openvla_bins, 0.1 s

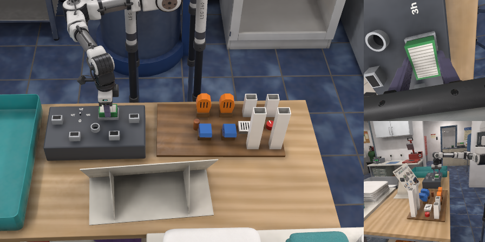R -272 -45 1902, -3 65 76, -5 -76 65, 43. Base. Camera 1541, 3 -65 -76

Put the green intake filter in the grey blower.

128 129 129 128 128 128 76 128 128 128
